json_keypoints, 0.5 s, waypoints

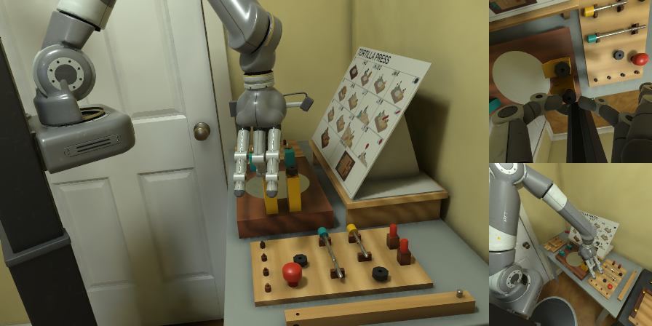R 344 -328 150, 0 0 -100, -75 -66 0, 25, tips 0 -26 158, 30 121 160, 0 23 160, -30 123 159. Base. Camera -100 -926 461, 51 78 -36, 81 -58 -11
{"arm": {"points": [344.5, -328.1, 269.6, 361.3, -313.3, 149.5, 327.3, -342.9, 149.6], "thumb": [0.0, -25.6, 157.9], "index": [30.3, 121.1, 160.0], "middle": [0.0, 22.8, 160.1], "ring": [-30.3, 122.7, 158.7]}, "base": [0.0, 0.0, 0.000]}

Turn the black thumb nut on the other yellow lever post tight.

{"arm": {"points": [344.8, -329.3, 269.9, 338.5, -307.4, 149.9, 351.7, -350.4, 149.8], "thumb": [0.0, -26.2, 157.9], "index": [30.3, 123.8, 157.3], "middle": [0.0, 22.9, 159.7], "ring": [-30.3, 124.2, 157.3]}}
